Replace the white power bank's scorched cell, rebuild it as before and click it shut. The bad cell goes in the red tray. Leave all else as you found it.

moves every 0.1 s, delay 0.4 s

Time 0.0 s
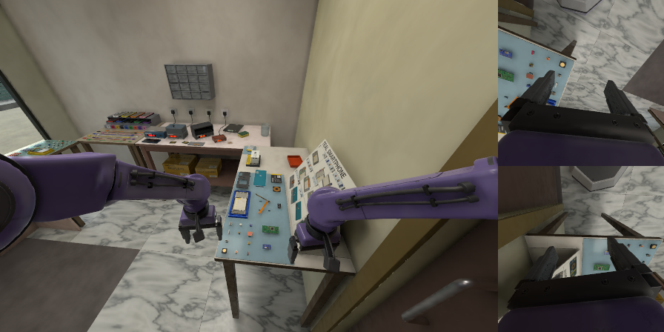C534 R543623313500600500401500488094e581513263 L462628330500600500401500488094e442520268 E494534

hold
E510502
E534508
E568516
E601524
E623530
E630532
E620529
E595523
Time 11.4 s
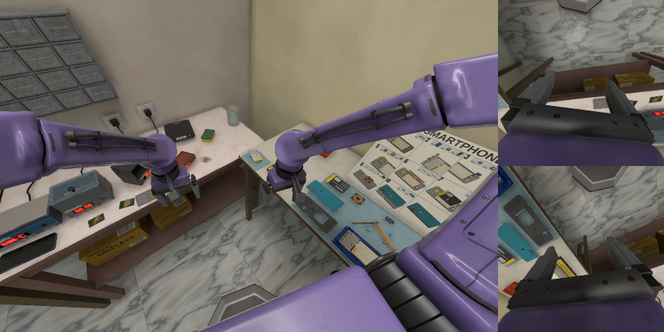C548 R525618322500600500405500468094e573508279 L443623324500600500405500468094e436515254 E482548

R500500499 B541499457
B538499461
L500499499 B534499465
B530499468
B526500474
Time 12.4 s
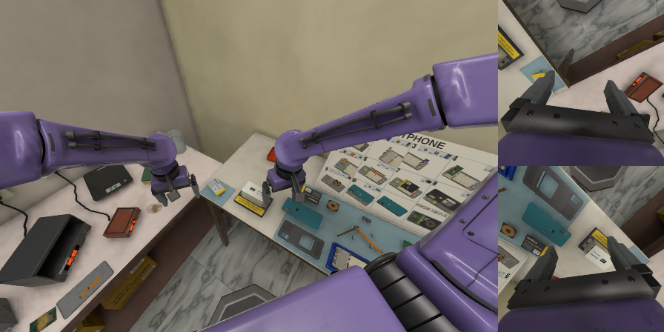C548 R525618322500600500405500468094e573508280 L442623323500600500405500468094e436515257 E482548

hold
hold
hold
R500500500
hold
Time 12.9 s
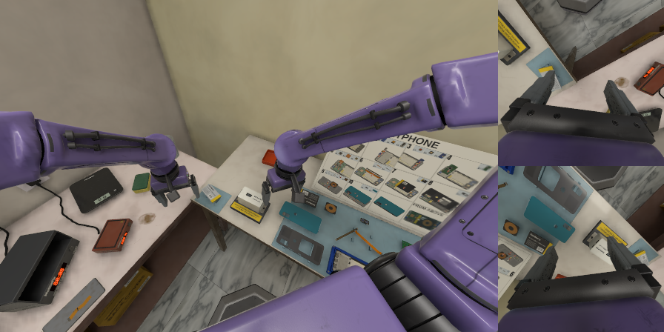C548 R525618322500600500405500468094e573508280 L442623323500600500405500468094e436515258 E482548

hold
hold
hold
R494503503500495500491 L494502506500497500471
R488506507500489500500 L487503513500493500500
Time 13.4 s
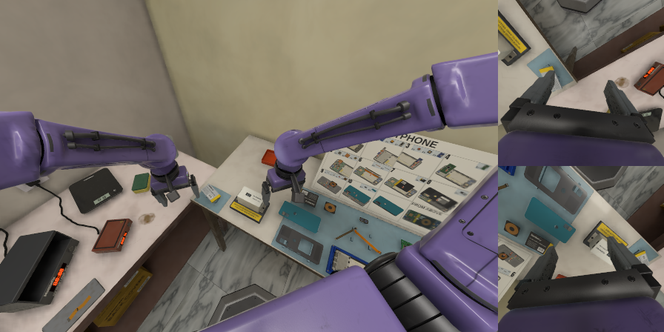C548 R525618322500600500405500468094e573508281 L442623323500600500405500468094e436515258 E482548

R479510513500482500500 L478506522500489500500
R472513517500476500500 L470507529500485500500
R465516521500470500500 L463509536500481500500
R460518523500465500500 L457510542500478500500
R460518523500465501500 L454511545500476500500
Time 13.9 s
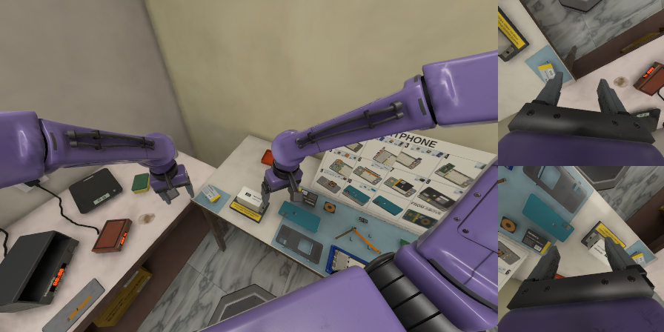C548 R523619324500600500408500462085e572508283 L440623326500600500407500464065e435516260 E482548

R463517521500468501500 L452512547500475500500
R470514517500473501500e486522529 L452512547501475500500
R476511513500479501500e489519522 L453511546501476501500
R485507508501487500500e494512514 L456510543501478501500
Re497506506 L461509538501480501500
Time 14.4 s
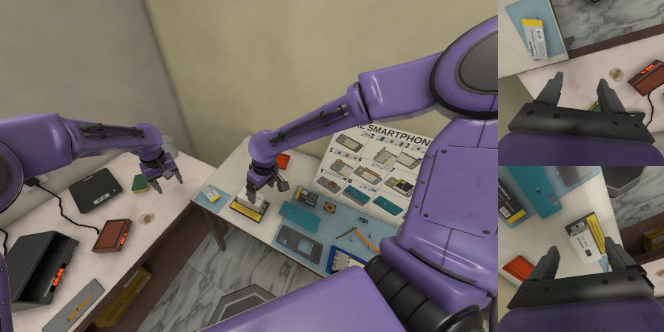C548 R509625332500600500432500427085e564515297 L424627341500600499420500440065e431525269 E482548

L468508532501483500500
L475506524501487500500
R500500500 L484503515501491500500
hold
L497501503
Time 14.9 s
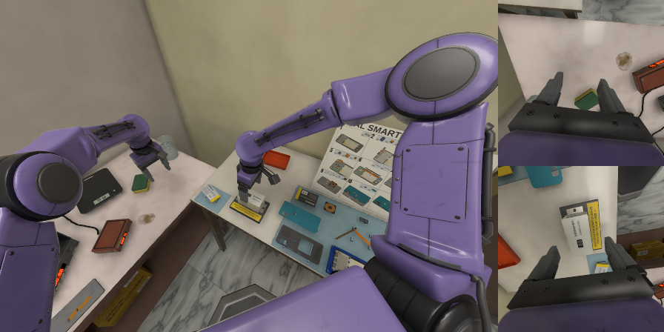C548 R501629336500600500451500413085e560522305 L407631358500600499443500418065e424545281 E482548

hold
hold
hold
R500505501 L500500500
R501511502
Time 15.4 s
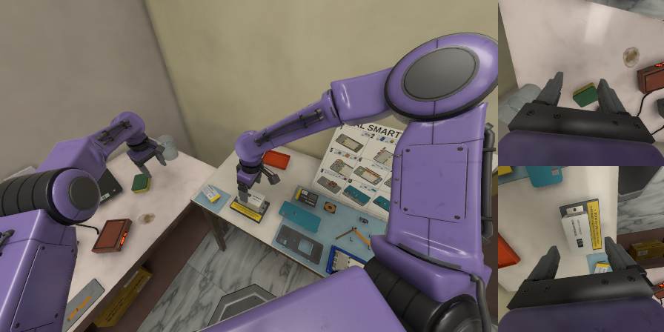C548 R501629336500600500451500413085e559522306 L401632363500600500451500413065e421557284 E482548

R502518503
R502523503500499501500
R501525503
R501524501
R500520500500500500500
R500515500
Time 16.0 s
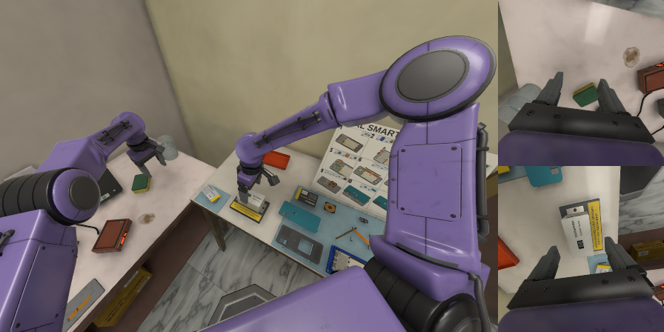C548 R501631337500600500451500413085e558523307 L401632363500600500451500413065e421557284 E482548

R500510500
hold
hold
hold
hold
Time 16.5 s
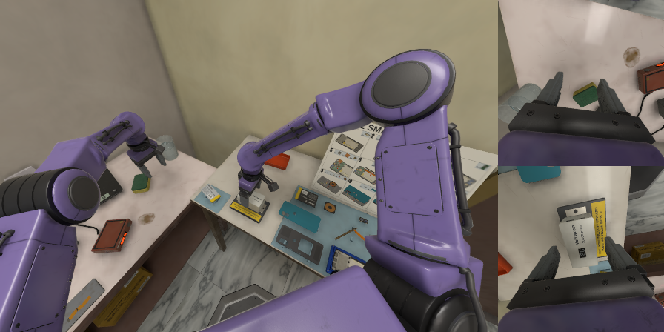C548 R501640337500600500451500413085e555527310 L401632363500600500451500413065e421557284 E482548

R500502499
R500504499
R501507499
R501507499
hold
R500503499
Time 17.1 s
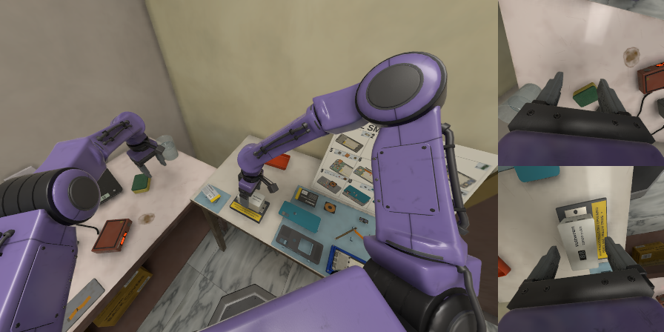C548 R501642337500600500451500413085e555527311 L401632363500600500451500413065e421557284 E482548

hold
R500501500500500500461
hold
hold
hold
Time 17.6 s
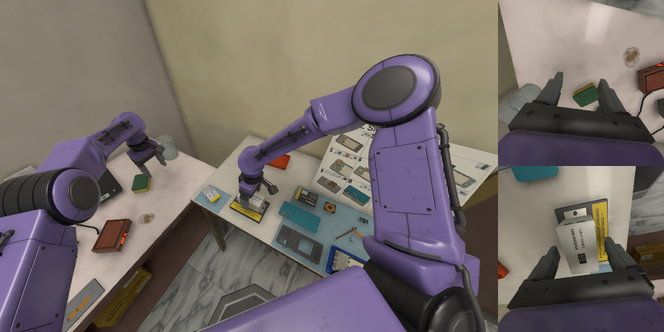C548 R501644337500600500451500413085e554528311 L401632363500600500451500413065e421557284 E482548

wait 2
R500499500
R500497500
R500494500
R500490500
R500484500
R500477500
R501475499
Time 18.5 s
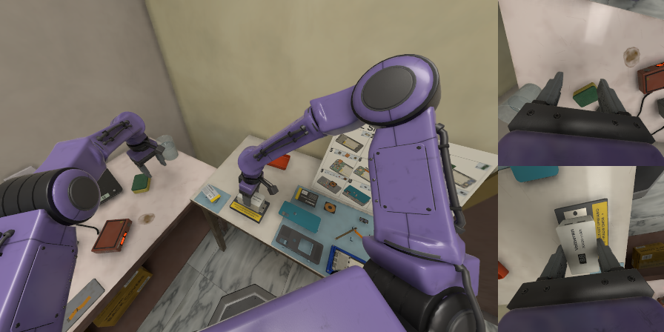C548 R501644337500600500451500413055e554528311 L401632363500600500451500413065e421557284 E482548

R500473499
R500473500
R500476500e511493493
R500484499
hold
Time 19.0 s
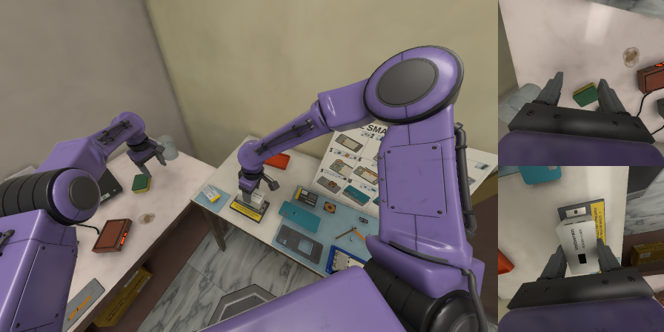C548 R502637337500600500451500413055e556525309 L401632363500600500451500413065e421557284 E482548

hold
hold
hold
R500500500
R504499505
